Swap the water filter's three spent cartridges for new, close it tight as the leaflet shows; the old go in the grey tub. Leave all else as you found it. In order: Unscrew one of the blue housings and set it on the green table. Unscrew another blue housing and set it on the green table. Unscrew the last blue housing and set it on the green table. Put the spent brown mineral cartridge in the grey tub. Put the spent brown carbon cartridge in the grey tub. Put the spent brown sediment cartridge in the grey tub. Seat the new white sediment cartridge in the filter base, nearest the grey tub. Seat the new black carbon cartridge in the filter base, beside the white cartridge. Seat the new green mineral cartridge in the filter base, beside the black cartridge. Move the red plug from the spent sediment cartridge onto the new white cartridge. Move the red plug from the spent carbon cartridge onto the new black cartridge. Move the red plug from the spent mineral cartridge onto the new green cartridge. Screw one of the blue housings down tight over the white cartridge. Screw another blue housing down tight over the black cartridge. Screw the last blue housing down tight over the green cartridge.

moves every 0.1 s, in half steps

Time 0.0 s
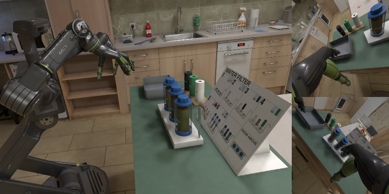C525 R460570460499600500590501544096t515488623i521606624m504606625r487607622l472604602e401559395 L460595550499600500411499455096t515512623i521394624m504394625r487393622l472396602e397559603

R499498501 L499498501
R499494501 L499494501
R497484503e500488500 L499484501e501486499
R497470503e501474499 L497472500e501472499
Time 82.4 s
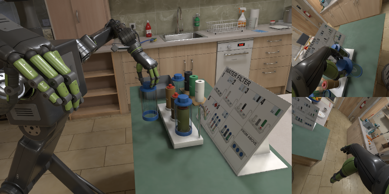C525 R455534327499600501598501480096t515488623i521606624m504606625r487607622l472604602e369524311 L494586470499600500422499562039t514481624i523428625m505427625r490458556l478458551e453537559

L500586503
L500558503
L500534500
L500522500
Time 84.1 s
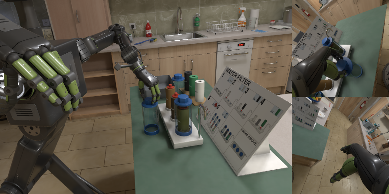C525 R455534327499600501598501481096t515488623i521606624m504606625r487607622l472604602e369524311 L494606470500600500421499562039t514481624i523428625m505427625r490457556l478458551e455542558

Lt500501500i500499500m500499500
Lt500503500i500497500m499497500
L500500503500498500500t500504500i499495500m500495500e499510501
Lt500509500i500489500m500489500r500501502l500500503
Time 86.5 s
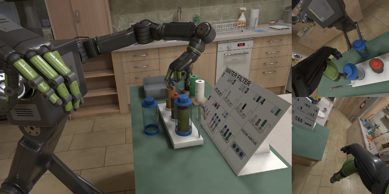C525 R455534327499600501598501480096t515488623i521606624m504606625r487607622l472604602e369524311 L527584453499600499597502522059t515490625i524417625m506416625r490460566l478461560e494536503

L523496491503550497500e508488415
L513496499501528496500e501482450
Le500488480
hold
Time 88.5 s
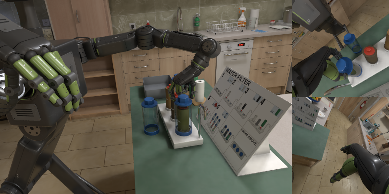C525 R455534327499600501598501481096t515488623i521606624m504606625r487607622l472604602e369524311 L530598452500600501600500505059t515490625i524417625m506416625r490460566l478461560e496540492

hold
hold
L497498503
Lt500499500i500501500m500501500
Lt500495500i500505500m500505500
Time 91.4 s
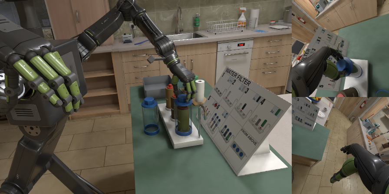C525 R455534327499600501598501481096t515488623i521606624m504606625r487607622l472604602e369523311 L530597452500600499427500569039t515481624i525428626m506427626r490458556l478458551e476510524

L496500504503460500500e503500494
L496500504503454500500e510516501
L496500504503436500500e521538504
L497500506500416500500e532550493
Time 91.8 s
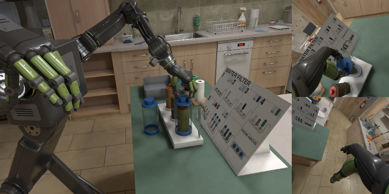C525 R455534327499600501598501480096t515488623i521606624m504606625r487607622l472604602e369523311 L530597452500600500405500533039t515481624i525428626m506426626r490458556l478458551e479513524

L497500506500404500500
L497500506503400500500
L497500503503398500500
L499500504501396501500
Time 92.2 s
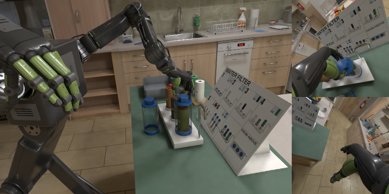C525 R455534327499600501598501481096t515488623i521606624m504606625r487607622l472604602e369523311 L530597452500600499409500459039t516481624i525427626m506427626r490458556l478458551e486516512

L497500506501396501500e525506409
L497500506503398503500
L497500506503398503500t501476494i497515496m500513496r500499500
L497500506501398501500e515526433
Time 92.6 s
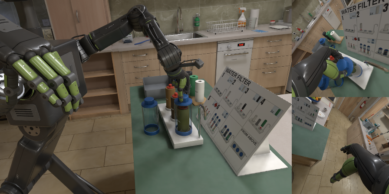C525 R455534327499600501598501480096t515488623i521606624m504606625r487607622l472604602e369523311 L530597452500600500464500407039t517482624i525428626m506428625r490457556l478458551e491519495

L496500504501398501500
L496500504500402500500
L497498503499420501500
L497498503499440501500
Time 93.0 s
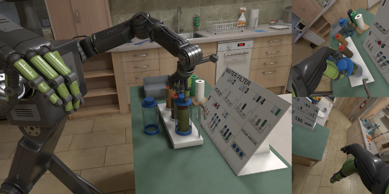C525 R455534327499600501598501480096t515488623i521606624m504606625r487607622l472604602e369523311 L530597452500600500530500404039t516482624i524428625m507428625r490457556l478458551e493526486

L497500503500466500500
Lt501475494i498513497m499512496
hold
hold
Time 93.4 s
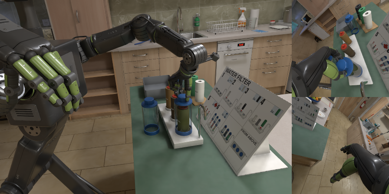C525 R455534327499600501598501481096t515488623i521606624m504606625r487607622l472604602e369523311 L530597453500600500539500408039t516482624i524429625m506428625r490457556l478458551e494528484

L497498503t500486497i499507498m500506498
Lt500499500i500501500m501501500
Lt500502500i500498500m501498500e497492494
L497498503500506500500t500504500i500496500m500496500
L499498501500526500500t500507500i500490500m500490500r500501502l500501501
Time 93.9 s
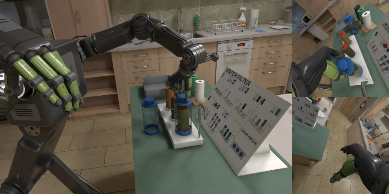C525 R455534327499600501598501480096t515488623i521606624m504606625r487607622l472604602e369523311 L530597453500600500535500406046t516486624i524425625m506425625r490457556l478458551e493527484

L499498501500548500500t499508500i500489500m500489500r500503503l500502504
L500498503500574500500t499504500i499493500m500493500r500503504l501503504
L500498503499594499500t499500500r500501506l501501505
L497498503499600499500r500500505e486464548
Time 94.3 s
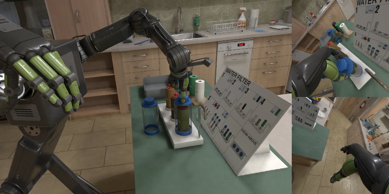C525 R455534327499600501598501481096t515488623i521606624m504606625r487607622l472604602e369523311 L530597452499600500485500401060t515491624i524417625m506416625r490460561l478461555e492522490

L497498503501600499500r500501503l501500502
L499498501501600499500r500500502l500500502
L499498501500602500500r500500502e480482574
L499498501499602499500l500500502
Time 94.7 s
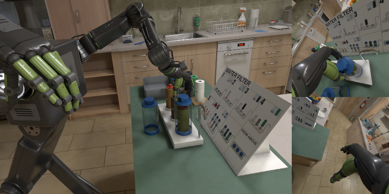C525 R455534327499600501598501481096t515488623i521606624m504606625r487607622l472604602e369523311 L530597452499600501420500440059t515490624i523417625m506416625r490460565l478460558e488516504

L496498501499600499500
L497498503500600500500r500500501e476532601
L500498503500600500500
L500498503499594499500
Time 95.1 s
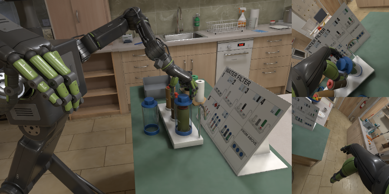C525 R455534327499600501598501481096t515488623i521606624m504606625r487607622l472604602e369523311 L530597452499600501401499512059t515490624i523417625m506416625r490460566l478461559e483521524

L500496503499588499500e472516557
L499498504497578500500
L500496503497568500500
L500498503499562499500
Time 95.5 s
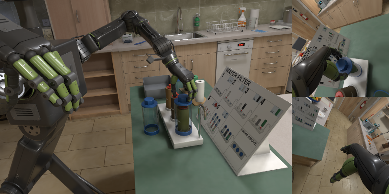C525 R455534327499600501598501481096t515488623i521606624m504606625r487607622l472604602e369523311 L529597452500600501430500571059t515490624i523417625m506416625r490460566l478461559e478525533

L501498501499560499500
L500498503500562500500
L500498503500564500500
L500498503500566500500
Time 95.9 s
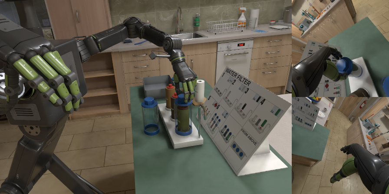C525 R455534327499600501598501481096t515488623i521606624m504606625r487607622l472604602e369523311 L530597452500600500469500595059t515490624i523417625m506416625r490460566l478461559e480533535

L499498504501578499500
L497498503500590497500
L499500501499596499500e541528439
L499500501501600499500
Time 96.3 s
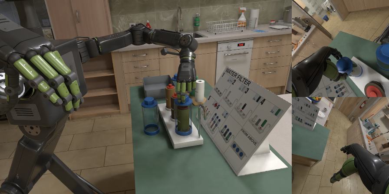C525 R455534327499600501598501480096t515488623i521606624m504606625r487607622l472604602e369523311 L530597453500600500536500593059t515490624i523417625m506416625r490460566l478461559e486541527

L499498501501602499500
L499500501501602499500e538508399
L499500501501602499500
L497498503503600497500
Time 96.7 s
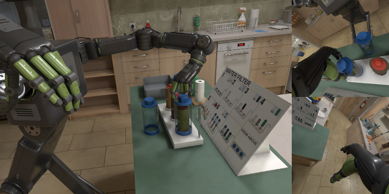C525 R455534327499600501598501481096t515488623i521606624m504606625r487607622l472604602e369523311 L530597452500600498586501550059t515490624i523417625m506416625r490460566l478461559e495544507

L497498503503584497500e512494419
L499498504504562499500
L500498506504534499500
hold
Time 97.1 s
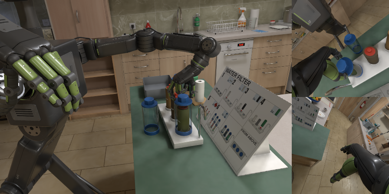C525 R455534327499600501598501481096t515488623i521606624m504606625r487607622l472604602e369523311 L530597452499600500600501505059t515490624i523417625m506416625r490460566l478461559e496543494

hold
hold
hold
hold
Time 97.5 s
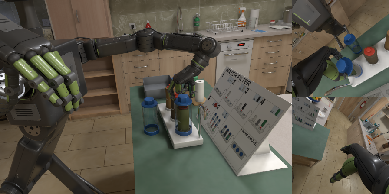C525 R455534327499600501598501481096t515488623i521606624m504606625r487607622l472604602e369523311 L530597453500600500600500505059t515490624i523417625m506416625r490460566l478461559e496543494

hold
L497496503
hold
hold
hold
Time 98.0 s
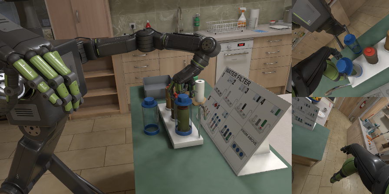C525 R455534327499600501598501481096t515488623i521606624m504606625r487607622l472604602e369523311 L530597453500600500600500505059t515490624i523417625m506416625r490460566l478461559e496543494

L499500501499500499500t500495500i500505500m500505500
hold
L499500501i500505500m500505500
L499500501500498500500t500496500i500505500m500505500
